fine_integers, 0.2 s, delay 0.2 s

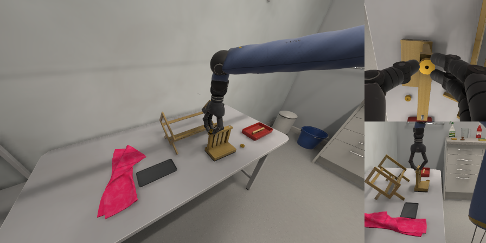R 730 12 184, 0 0 -100, 74 67 0, 17, tips 0 -21 175, 15 18 177, -15 20 178. Base. Camera 142 22 596, 81 23 -54, 27 -96 0
73045,1193,18359,12774,28668,63,1702,0,-2083,17531,1517,1786,17747,-1517,1952,17773,0,0,0

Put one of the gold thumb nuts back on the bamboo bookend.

73076,1166,18301,12690,28724,96,2141,0,-2238,17534,1517,2087,17748,-1517,2229,17773,-6,5,-1
